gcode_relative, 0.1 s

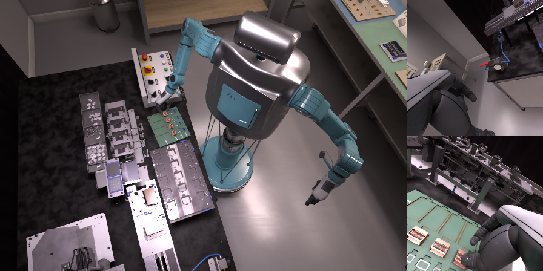R 173 -417 231, 14 20 -97, 83 -56 0, 9, tips 15 30 124, 15 64 125, 6 44 74. L 265 465 555, 0 0 -100, -100 -1 0, 39, tips 15 -10 124, 15 -84 125, 6 -44 74. Base. Camera 783 209 1634, -39 -22 -89, -58 81 6

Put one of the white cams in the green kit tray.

T1 G91 G1 X-3.9 Y-6.6 Z11.3 A0.0 B0.0 C0.0 S9.4
T2 G91 G1 X0.0 Y0.0 Z0.0 A0.0 B0.0 C0.0 S39.2
